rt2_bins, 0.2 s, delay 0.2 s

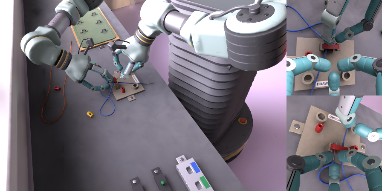R 488 -172 37, -54 45 -71, 59 80 5, 11, tips 0 -12 145, 12 7 146, -13 7 147. L 439 -144 60, 36 -41 -84, 10 -88 47, 13, tips 0 14 132, 12 -8 133, -12 -7 132. Base. Camera 753 303 527, -44 -50 -74, -68 73 -8

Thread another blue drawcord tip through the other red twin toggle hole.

0 132 126 125 132 124 133 223 128 127 129 128 128 128 128 128 128 128 128 128 128 128 128 233 128 128 128 128 128 128 128 128 128 128 128 128
